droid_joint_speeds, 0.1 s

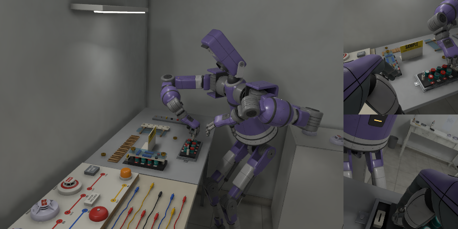R joints 113 39 -101 117 120 -67 -59, 298 -49 890, -19 -12 -97, -64 77 3, 2, tips 16 35 124, 16 57 125, 7 45 62, -11 43 55. L joints 115 96 -73 115 129 -73 -14, 361 297 1062, -27 -32 -91, -76 65 0, 96, tips 15 12 123, 21 -106 124, 4 -106 125, -13 -107 122. Torso joints 400. Base. Camera 1111 1274 1582, -42 -84 -35, -90 43 5

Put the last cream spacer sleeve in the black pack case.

[0.03, -0.05, -0.21, -0.06, -0.01, 0.16, -0.12, 1.00, 0.000, 0.000, 0.000, 0.000, 0.000, 0.000, 0.000, 0.000, 0.000, 0.000, 0.000, 0.000, 0.01, 0.00, 0.01, 0.00, 0.00, -0.01, 0.01, 0.00, 0.000, 0.000, 0.000, 0.000, 0.000, 0.000, 0.000, 0.000, 0.000, 0.000, 0.000, 0.000, -0.003, 0.000, 0.000, 0.00]
